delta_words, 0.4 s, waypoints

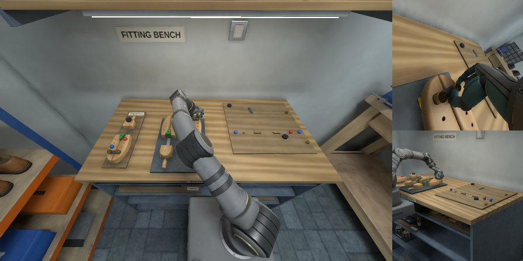R 7 563 571, 0 100 0, 89 0 45, 5, tips 14 26 90, 15 50 92, 6 38 53. Base. Head 0 49. Camera 621, 0 76 65, 100 0 0

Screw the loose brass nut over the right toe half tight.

R up 4 ccw 3 close 1t499500500i500501500m500500500 B500500500
